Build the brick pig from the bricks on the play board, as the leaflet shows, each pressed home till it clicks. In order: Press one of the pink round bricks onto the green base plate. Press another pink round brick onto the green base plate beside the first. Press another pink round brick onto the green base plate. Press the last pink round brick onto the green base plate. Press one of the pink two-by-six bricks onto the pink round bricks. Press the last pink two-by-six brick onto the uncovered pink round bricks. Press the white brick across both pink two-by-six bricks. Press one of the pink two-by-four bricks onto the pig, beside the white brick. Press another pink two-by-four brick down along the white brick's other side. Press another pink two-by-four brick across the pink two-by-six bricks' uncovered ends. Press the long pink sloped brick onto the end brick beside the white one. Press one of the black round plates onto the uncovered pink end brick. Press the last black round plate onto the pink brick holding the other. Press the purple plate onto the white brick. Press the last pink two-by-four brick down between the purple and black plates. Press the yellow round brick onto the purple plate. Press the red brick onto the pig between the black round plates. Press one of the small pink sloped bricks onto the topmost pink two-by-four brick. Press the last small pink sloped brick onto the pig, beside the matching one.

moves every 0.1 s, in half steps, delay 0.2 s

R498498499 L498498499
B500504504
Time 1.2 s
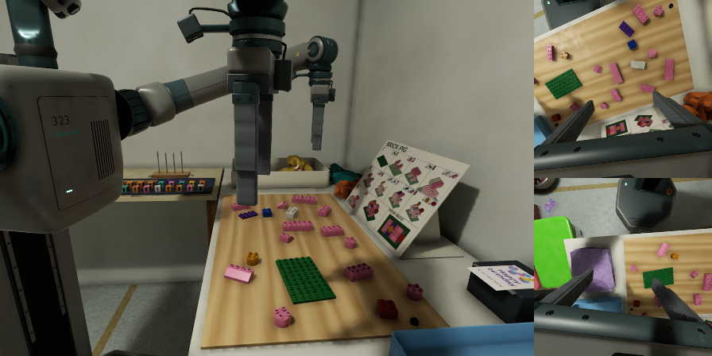C517 R496532349500600500513500599128e463479272 L538537469500600500513500599128e477483527

B499514514
B499527527
B498540539
L498502514 B497551550
B495559557
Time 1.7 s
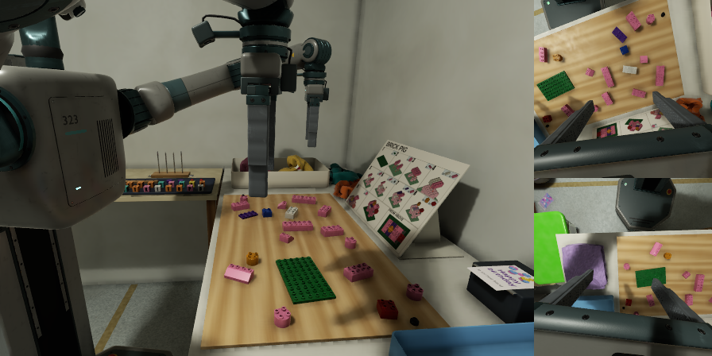C517 R501532367500600501506499600128e473479290 L534537490500600501506499600128e468483544

B495562561
B495561561
B495557558
B496551552
B497542543
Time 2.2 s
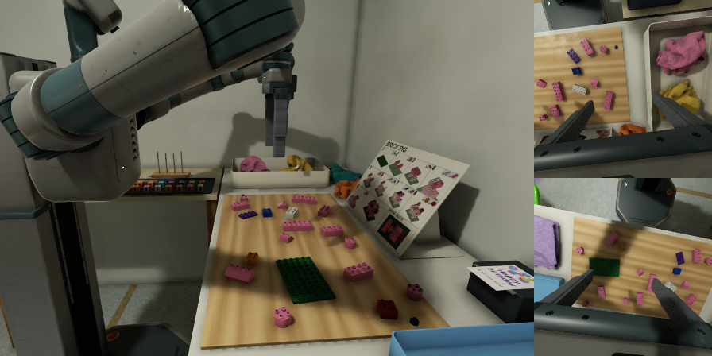C517 R504532429500600500484500599128e494479346 L510538556500600500484500599128e434483593

R500500492 B498531531
B499518518
hold
hold
hold
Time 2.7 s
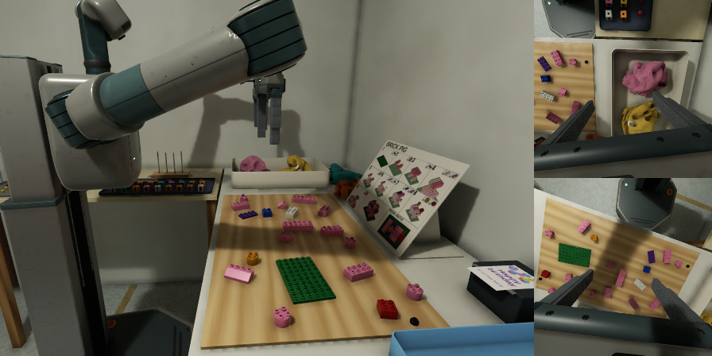C517 R501532456500600499474501596128e500479371 L494538583500600499474501597128e416483612

hold
hold
hold
hold
hold
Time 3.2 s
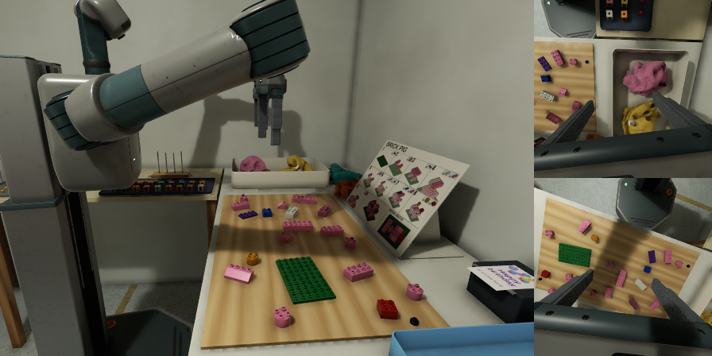C517 R502532456500600500474500596128e500479372 L494538583500600500474500597128e416483612

hold
hold
hold
hold
E494500
E472498
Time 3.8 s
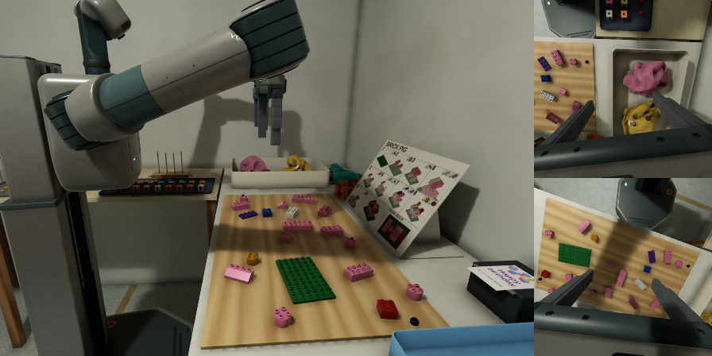C517 R502532455500600500474500597128e500479372 L494537582500600500474500597128e416483612

E440496
E406494
E382493
E372492
E379492
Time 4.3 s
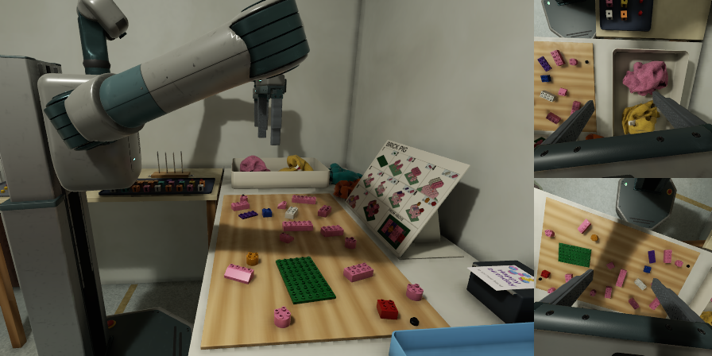C517 R502532455500600500474500597128e500479372 L495537582500600500474500597128e416483612

E401494
E436496
hold
hold
hold
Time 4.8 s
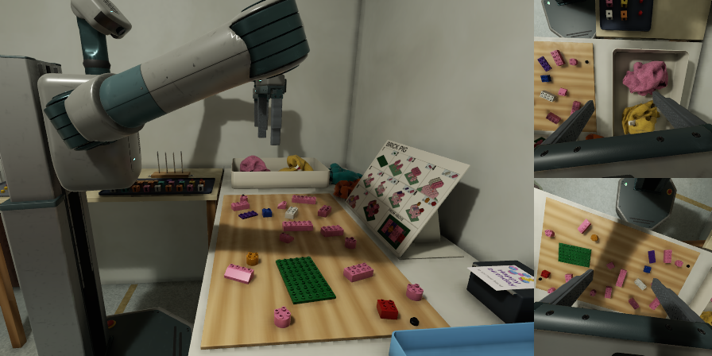C517 R502532455500600500474500597128e500479372 L495537582500600500474500597128e416483612

hold
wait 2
R499510482
R501524462500498500500
R502540434500496500500
R505552408500494500460
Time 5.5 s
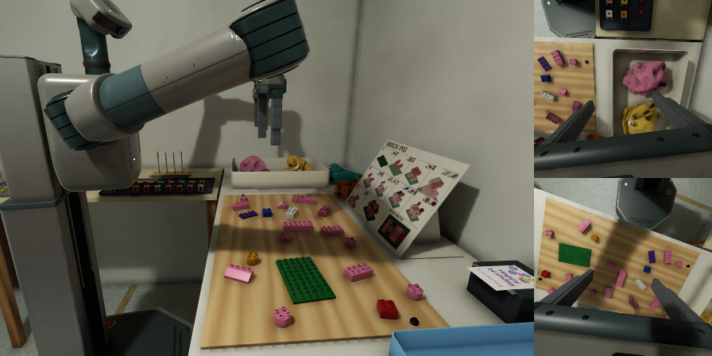C517 R502533454500600500474500597128e500480369 L494537582500600500474500597128e416483612

R506560388500492500460e468556393
R506568376500490500460e456560381
R506572370500490500462e446562380
R506576368500490500500e438568382
R506578368500492500500e430566388
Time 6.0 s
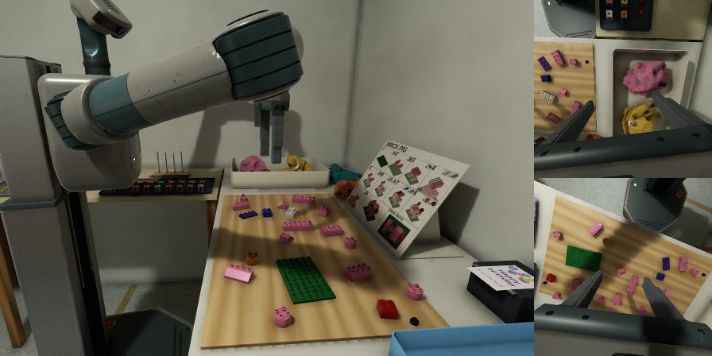C517 R503545434500600500469500595061e493491348 L495537582500600500474500597128e416483612

R506580370500492500500e422562392
R506582370498492500500
R506582370498490500500
R506582370498490500500
R506582368500490498500
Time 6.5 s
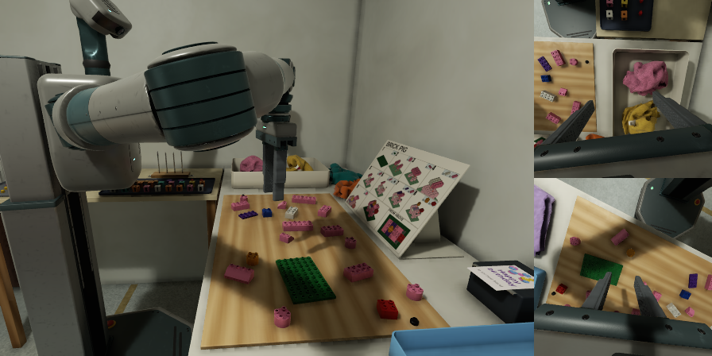C517 R505562407500600501463499593050e476505325 L495537582500600500474500597128e416483612

R506580370500492498500
R506578370500492498500
R506574378498492498500
R506572390498492500500
R503568410498494500500
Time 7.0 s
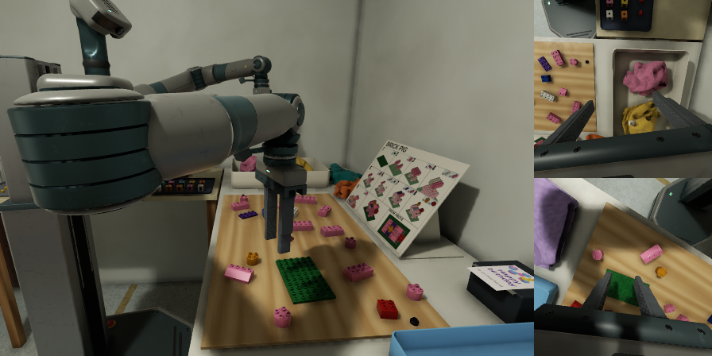C517 R507579380500600501457499590050e455513309 L494537582500600500474500597128e416483612

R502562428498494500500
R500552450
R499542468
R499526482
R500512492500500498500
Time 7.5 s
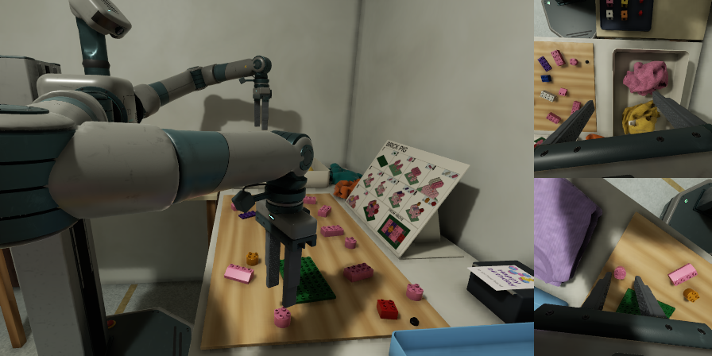C517 R508592363499600500452499588050e446516305 L495537582500600500474500597128e416483612

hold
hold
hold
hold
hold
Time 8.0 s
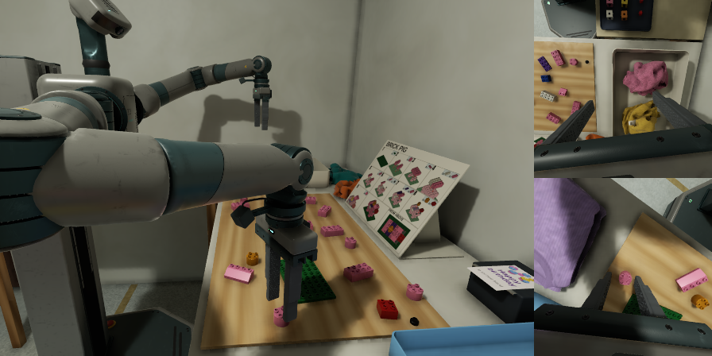C517 R508595362500600500452500588050e446516305 L495537582500600500474500597128e416483612

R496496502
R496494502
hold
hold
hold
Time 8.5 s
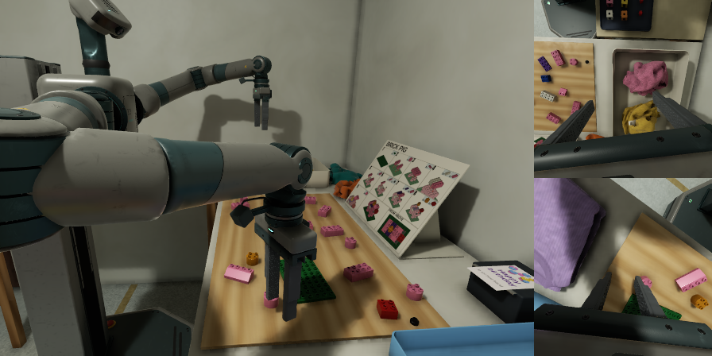C517 R508595362500600500452500588050e445516304 L495537582500600500474500597128e416483612

R495498516
R489498534500502500500
R484498561
R480498575500504500500e547498520
R480498571e547496520
R484498555
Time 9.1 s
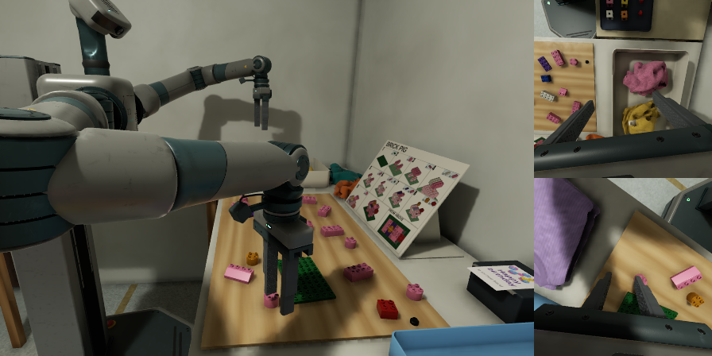C517 R506595368500600500453500588050e450516306 L495537582500600500474500597128e416483612

R489500530
hold
hold
hold
hold
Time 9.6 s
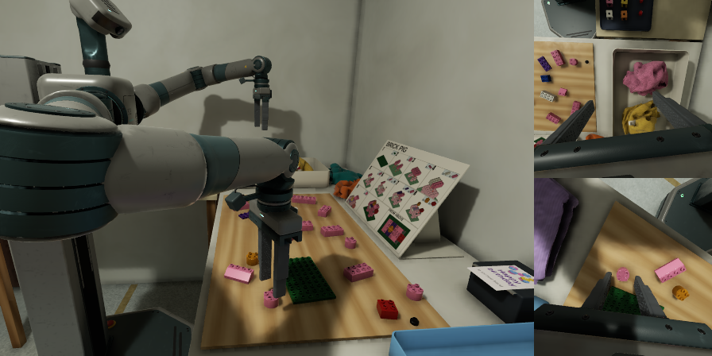C517 R504595377500600500454500589050e454516309 L495537582500600500474500597128e416483612

R500516500500502500500
R500534500500504500500
R498546500
R498544500
R498530500
R498514500500500500468
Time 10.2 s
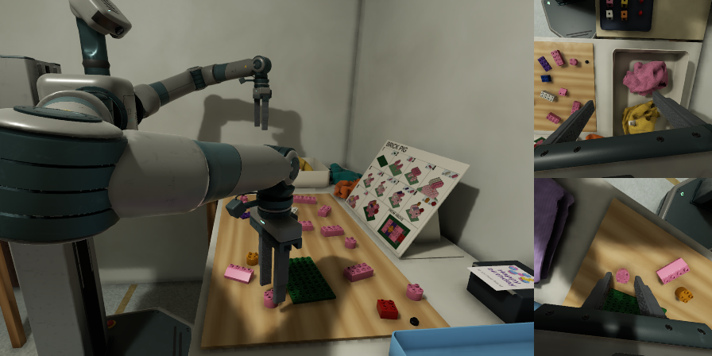C517 R504600377500600500456500590050e455517309 L495537582500600500474500597128e416483612

R498504500
hold
hold
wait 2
R498478500
R500458502
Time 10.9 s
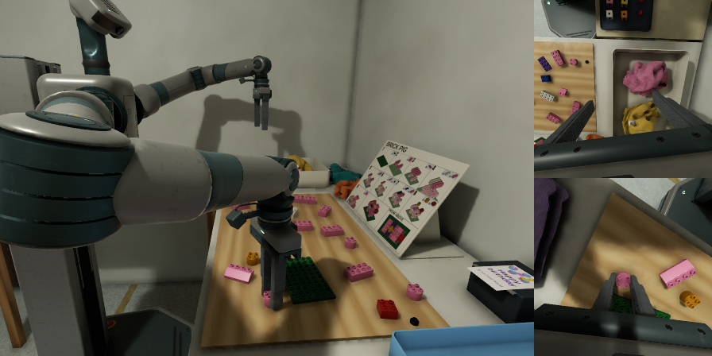C517 R504603377500600500456500590030e455518309 L495537582500600500474500597128e416483612

R507450518500504498500
R517460539500510500500
R534476573500520500500
R549488598500528500500e604496571
R554498612500530500500
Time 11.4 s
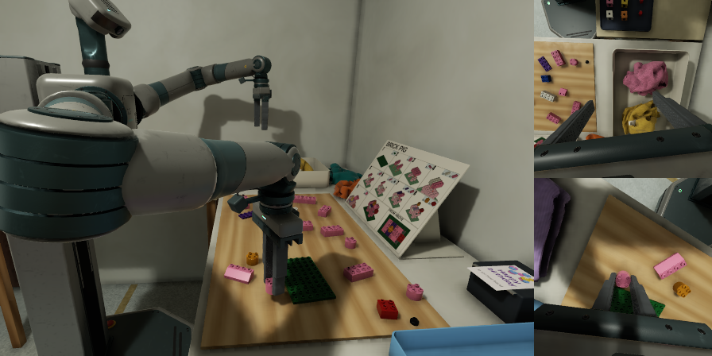C517 R507596382500600500460500592030e460516312 L494537582500600500474500597128e416483612

R552504610500530498500
R539510589500524498500
R526512563502516498500
R513510534
R506504514502504500500
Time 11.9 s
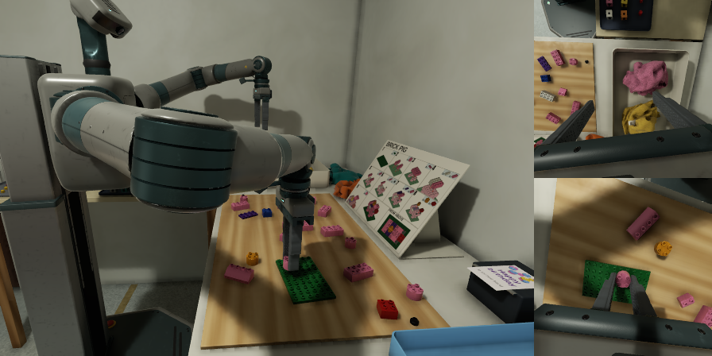C517 R517597402500600500478500598030e479517327 L495537582500600500474500597128e416483612

R502500504
hold
hold
R498504502500502500500
R498510502
R498516502
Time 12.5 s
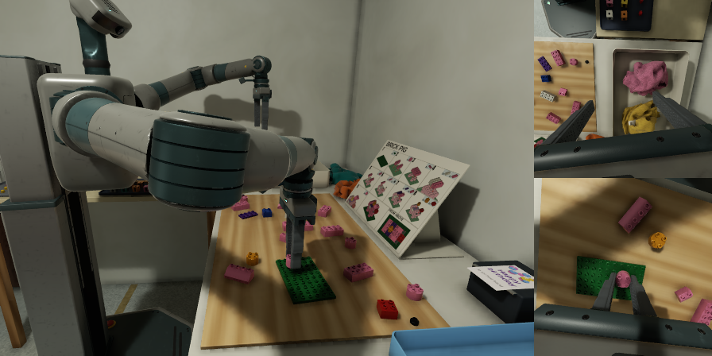C517 R518598404500600500480500598030e480518328 L495537582500600500474500597128e416483612

R498516502500502500500
R498512500
R500506498
R502502496
R504500496
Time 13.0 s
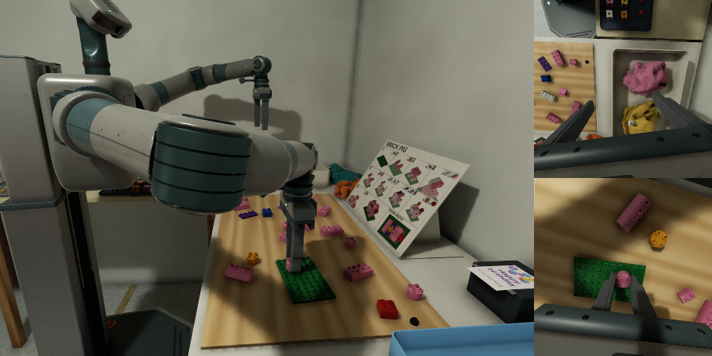C517 R518601405500600501482499598030e481519329 L495537582500600500474500597128e416483612

R504498500
R500496504
R498496502
R494500498
R496514496
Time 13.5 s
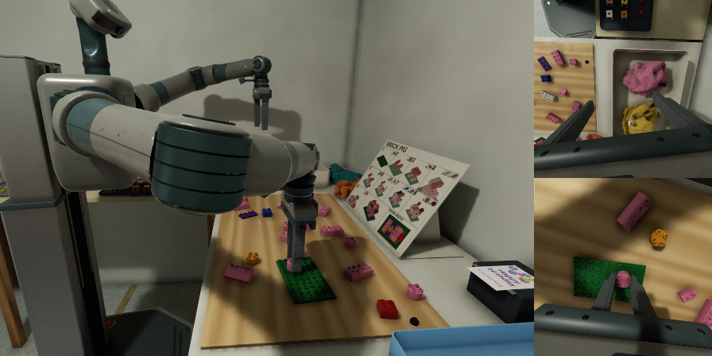C517 R518601405499600500482499598030e481519329 L495537582500600500474500597128e416483612

R496526498
R496528498
R496520498
R496512498500500500500
R496502498
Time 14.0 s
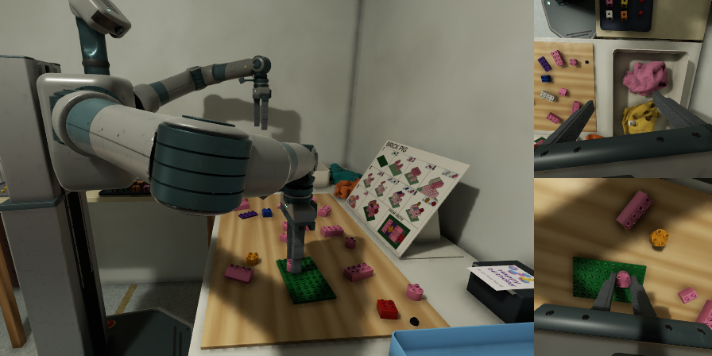C517 R518602405500600500482500598030e481519329 L494537582500600500474500597128e416483612

hold
R496500498
hold
hold
hold
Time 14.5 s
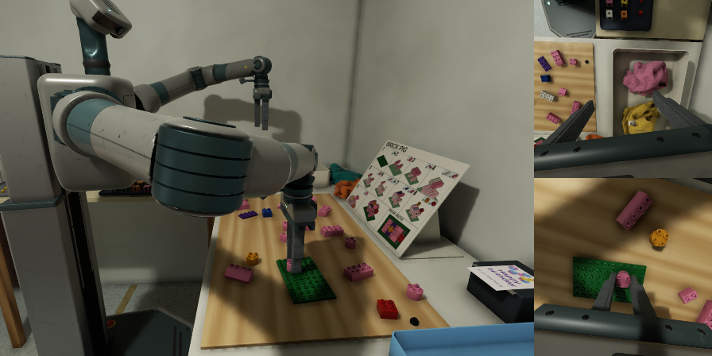C517 R518602405500600500482500598030e481519329 L495537582500600500474500597128e416483612

R496500498500500500510 L486498510500496500500
L473498525500490500500
L452498548500480500500
R498492500 L434498566500474500500
R498470502 L421498581500468500500
R498446504e504476504 L413500589500466500500
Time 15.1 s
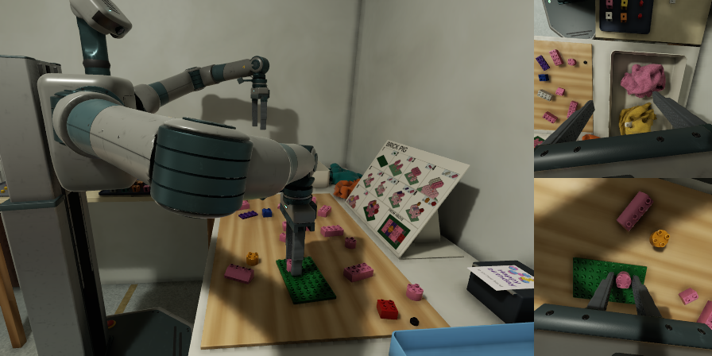C517 R518602404500600500482500598040e481519329 L490537587500600500467500595128e409485616

R493438518500508500500e512470512 L417500585500466500500
R487446538500516500500 L424500577500470500500
R476460571500530500500 L442500556500476500500
R467470601500542500510 L459498539500484500500
R458480625500552500500 L477498521
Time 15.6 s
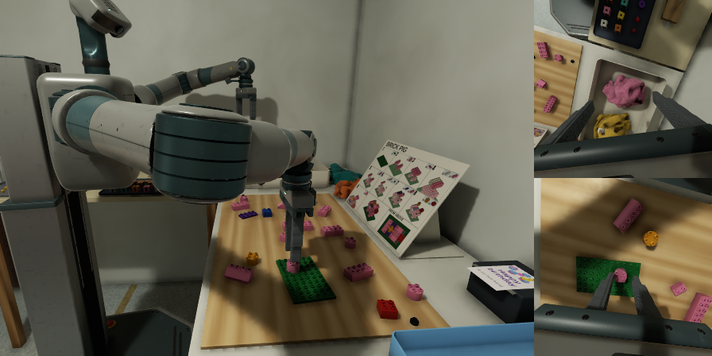C517 R517593408500600500487500599040e483515331 L474537604500600500447501585128e391490622

R453486638500558502500
R451492644500560502500e580498623
R449496646500562500500e574500634 Le504492498
R449500648500562500500e569502642
R449502648502562500500e561506646
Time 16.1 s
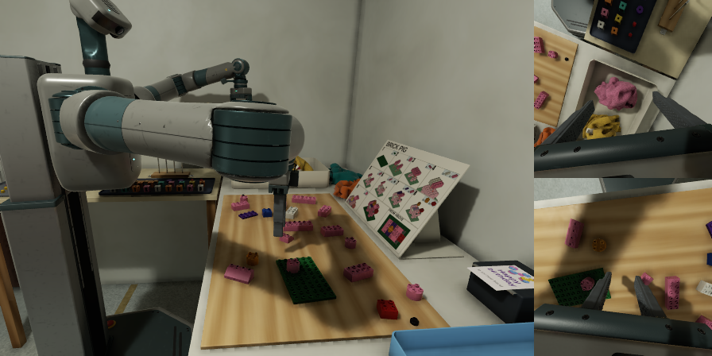C517 R508589435500600500525500597050e499514354 L470537608500600500442500582128e388491623

R449504648502562500500
R451506646502564500500
R449506646502564500500
R449506646502562500500
R449506646502562500500
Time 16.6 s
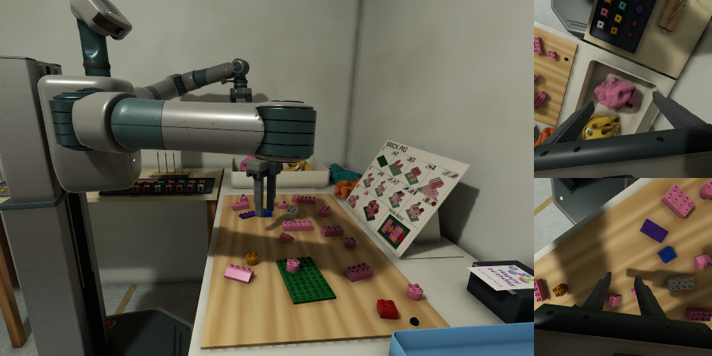C517 R498590466500600499565501576050e509516385 L470538608500600500442500582128e388491622

R451506646502562500500
R451508646502562498500
R451508646502562498500
R453508638502558498500e477510641
R456506624502552500500 L498498498500498500500
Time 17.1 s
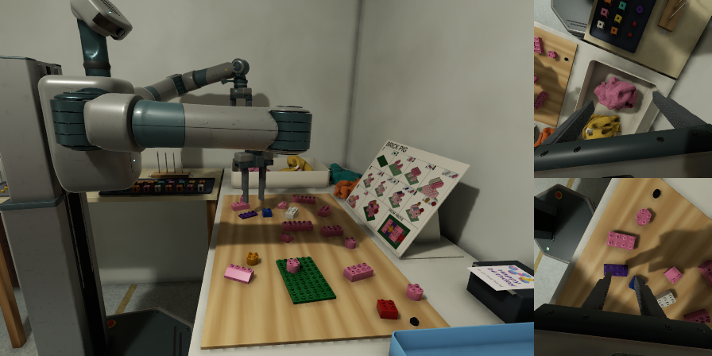C517 R488592497500600499591500541050e510519418 L470537608500600500442500582128e388491622

R463506601502544500500
R471506579502534500500
R480504555502524498500
R487502534502516498500
R493502516
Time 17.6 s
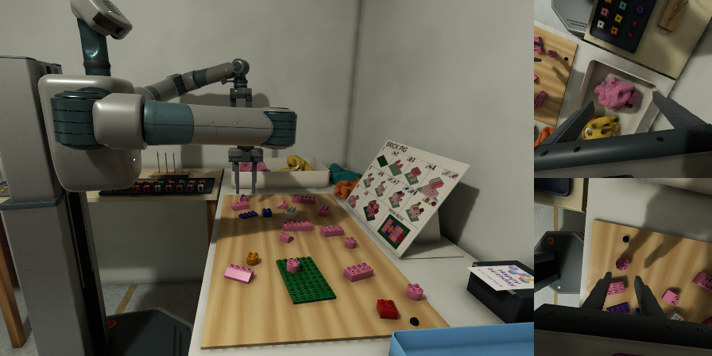C517 R480594520500600499600500508050e504521440 L470538608500600500442500581128e388491622

hold
hold
hold
hold
hold
L498496496
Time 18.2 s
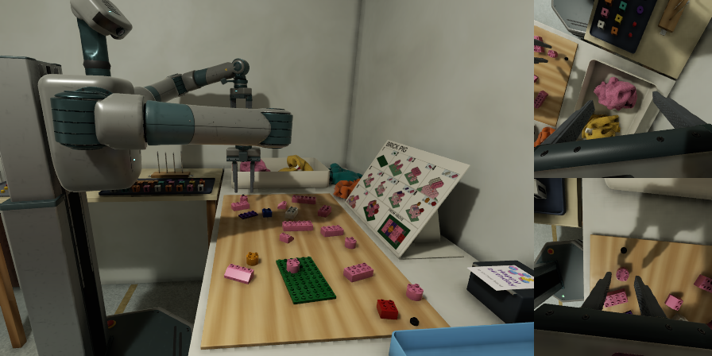C517 R479594523500600500600500503050e504521442 L470538608500600500442500581128e388491622

R500498496 L498494494
hold
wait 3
R498516498500502500500
R496534498
R496548498
